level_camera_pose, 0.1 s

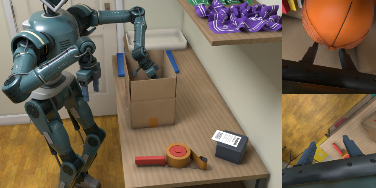R -212 699 1141, 1 100 0, 37 0 93, 70. L 86 893 1567, 51 85 8, -14 0 99, 54. Base. Camera 1828, -1 53 85, 100 1 0
R447675535501600500537500593070 L522723642551585508486500599054 B500500500

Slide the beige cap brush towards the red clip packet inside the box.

L521718641
